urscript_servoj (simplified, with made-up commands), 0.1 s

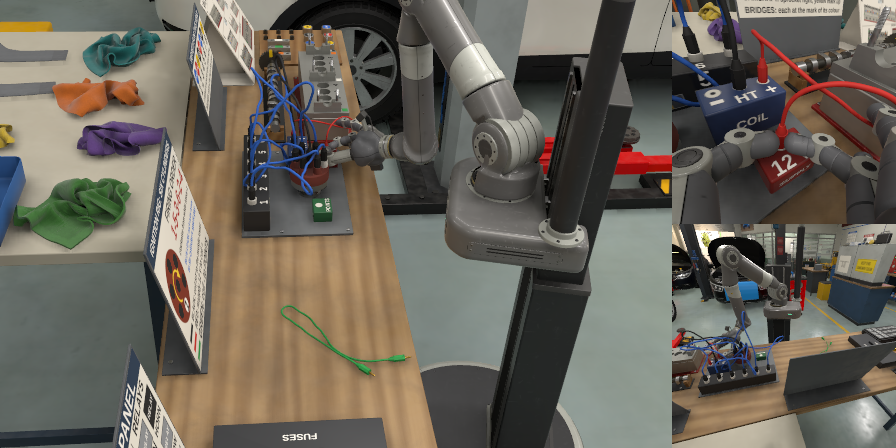R joints 47 50 -3 140 123 95 -122, 489 -323 48, 88 -33 -33, -35 -94 2, 4, tips 0 -17 160, 30 94 177, 0 10 162, -30 94 177. Torso joints 812. Base. Camera 198 1501 1171, 11 -79 -60, -99 -17 3
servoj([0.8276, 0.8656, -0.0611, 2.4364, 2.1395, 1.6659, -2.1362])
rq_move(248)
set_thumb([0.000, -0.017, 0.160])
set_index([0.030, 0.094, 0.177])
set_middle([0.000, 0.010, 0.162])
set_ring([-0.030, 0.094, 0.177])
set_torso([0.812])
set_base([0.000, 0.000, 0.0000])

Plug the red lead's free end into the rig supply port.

servoj([0.8266, 0.8764, -0.0618, 2.4314, 2.1427, 1.6634, -2.1396])
rq_move(255)
set_thumb([0.000, 0.002, 0.147])
set_index([0.030, 0.094, 0.176])
set_middle([0.000, -0.018, 0.142])
set_base([0.000, 0.000, -0.0002])
